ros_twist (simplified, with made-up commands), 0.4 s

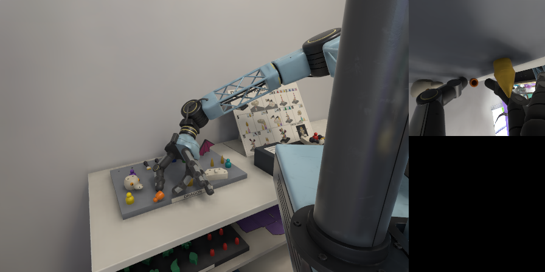R 327 512 42, -77 16 -61, -29 -95 12, 37, tips 0 -33 175, 30 124 157, 0 27 178, -30 124 158. Camera -233 291 409, 93 17 -34, 17 -98 -4

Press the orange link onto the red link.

twist: {linear: {x: 0.039, y: -0.008, z: 0.032}, angular: {x: 0.00, y: 0.00, z: 0.00}}
gripper: {position: 0.038}
thumb: {thumb_x: 0.000, thumb_y: 0.013, thumb_z: -0.001}
index: {index_x: 0.000, index_y: 0.000, index_z: 0.000}
middle: {middle_x: 0.000, middle_y: 0.000, middle_z: 0.000}
ring: {ring_x: 0.000, ring_y: 0.000, ring_z: 0.000}
